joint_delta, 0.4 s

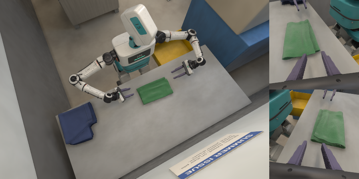R joints 71 83 -76 123 131 -64 -67, 325 -178 885, -9 76 -65, 100 8 -4, 50. L joints 34 74 -30 105 127 -88 -75, 355 250 885, -17 -74 -65, -98 19 4, 50. Torso joints 259. Base. Camera 736 -307 2154, -31 13 -94, 44 90 -2

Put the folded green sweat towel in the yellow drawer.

R535462512551399510651506 L542498492587425526614506 B500500500
